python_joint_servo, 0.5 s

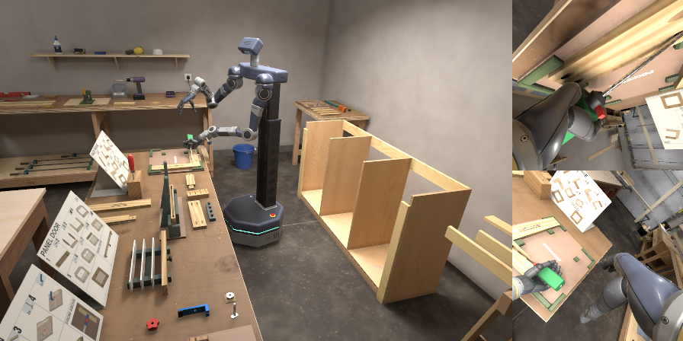R joints 59 54 -62 119 41 -98 32, 461 -245 305, 0 0 -100, 100 0 0, 96, tips 15 -12 123, 21 106 124, 4 106 125, -13 107 122, -28 104 102. L joints -22 19 -35 64 -41 -33 -98, 541 -132 101, 97 -23 13, -5 33 94, 0, tips 16 -36 119, 20 -51 123, 5 -43 120, -12 -48 119, -29 -65 109. Torso joints 665. Base. Camera 1208 2024 924, -47 -78 -42, -86 50 3
right.servo_j([1.027, 0.941, -1.081, 2.072, 0.716, -1.712, 0.558])
right.gripper.move(0.096)
right.move_thumb(0.015, -0.012, 0.123)
right.move_index(0.021, 0.106, 0.124)
right.move_middle(0.004, 0.106, 0.125)
right.move_ring(-0.013, 0.107, 0.122)
right.move_little(-0.028, 0.104, 0.102)
left.servo_j([-0.392, 0.335, -0.617, 1.126, -0.720, -0.572, -1.703])
left.gripper.move(0.000)
left.move_thumb(0.016, -0.036, 0.119)
left.move_index(0.020, -0.051, 0.123)
left.move_middle(0.005, -0.043, 0.120)
left.move_ring(-0.012, -0.048, 0.119)
left.move_little(-0.029, -0.065, 0.109)
torso.move(0.665)
base.move(0.000, 0.000, 0.000)

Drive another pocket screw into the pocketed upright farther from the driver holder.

right.servo_j([1.017, 0.946, -1.081, 2.069, 0.714, -1.715, 0.565])
left.servo_j([-0.331, 0.308, -0.614, 1.129, -0.681, -0.510, -1.783])
left.move_thumb(0.019, -0.061, 0.108)
left.move_index(0.020, -0.034, 0.115)
left.move_middle(0.005, -0.043, 0.119)
left.move_little(-0.027, -0.063, 0.109)
